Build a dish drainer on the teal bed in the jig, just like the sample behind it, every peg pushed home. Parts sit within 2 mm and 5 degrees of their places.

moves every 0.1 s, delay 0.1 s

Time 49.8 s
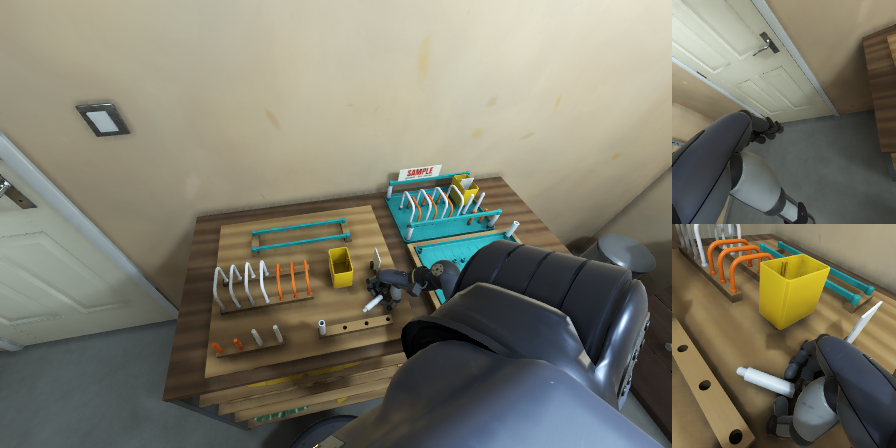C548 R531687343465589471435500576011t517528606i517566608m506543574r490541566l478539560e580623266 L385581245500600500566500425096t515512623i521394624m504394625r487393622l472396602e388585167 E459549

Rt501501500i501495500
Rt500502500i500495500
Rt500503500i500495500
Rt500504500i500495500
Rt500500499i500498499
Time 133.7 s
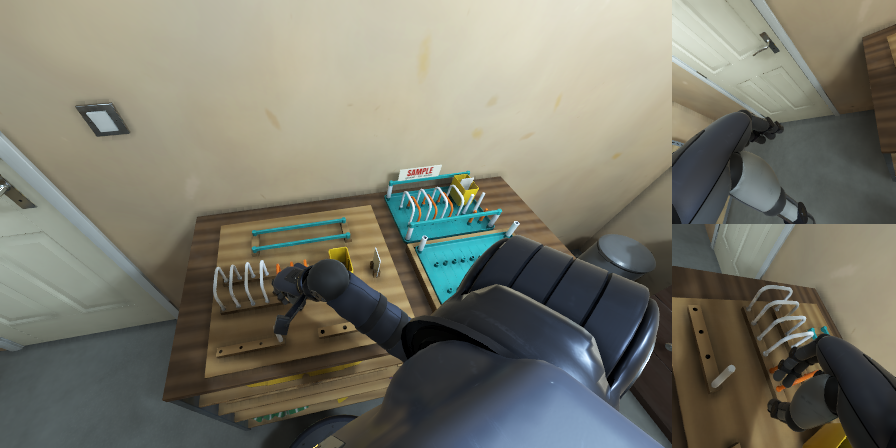C548 R473653323500600500419500558020t515529625i523564625m507564625r490540566l479539559e561631276 L385581245500600500566500425096t515512623i521394624m504394625r487393622l472396602e388585167 E459549

R481501476500490501500e497500510
R491501488499495501500e497500503
R497500496
hold
R500500501500500500500
hold
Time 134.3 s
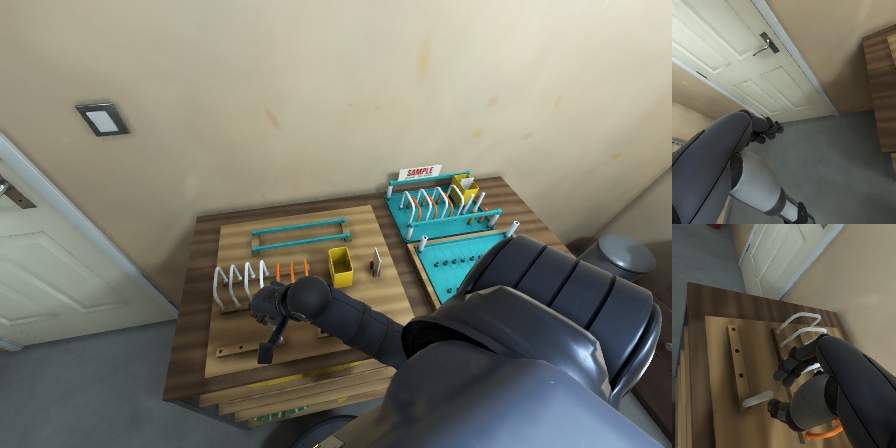C548 R465653314500600500412500548020t515529625i523564625m507564625r490540566l479539559e559632279 L385581245500600500566500425096t515512623i521394624m504394625r487393622l472396602e388585167 E459549

hold
R501504500
R501510500
R501517500
R500521500
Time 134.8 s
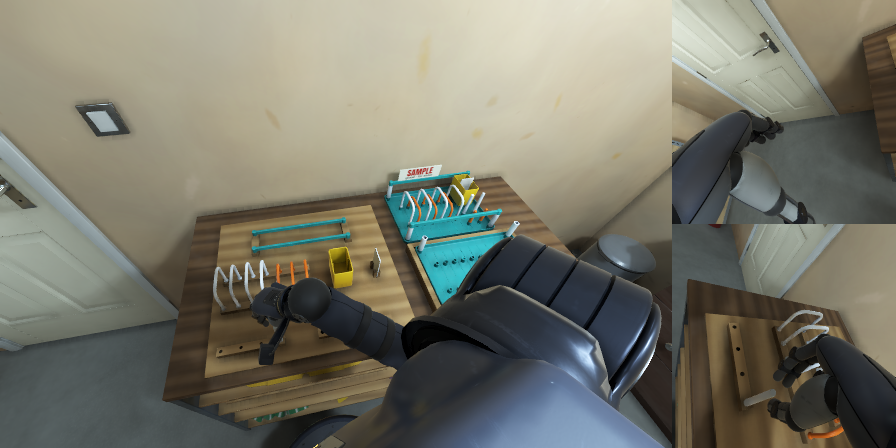C548 R466656314500600500412500548020t515529625i523564625m507564625r490540566l479539559e559632279 L385581245500600500566500425096t515512623i521394624m504394625r487393622l472396602e388585167 E459549

R500518500
R500512500
R500506500
hold
hold
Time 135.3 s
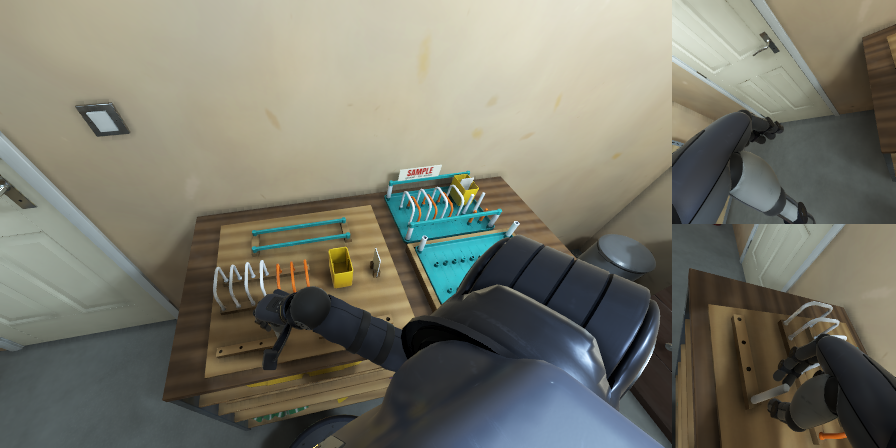C548 R466663314500600500412500548020t515529625i523564625m507564625r490540566l479539559e561631277 L385581245500600500566500425096t515512623i521394624m504394625r487393622l472396602e388585167 E459549

hold
Rt500506500i500495500m499494500
hold
Rt500506500i500495500m500494500
Rt500506500i500495500m500494500
Rt500506500i500495500m500494500
Rt500506500i500495500m500494500
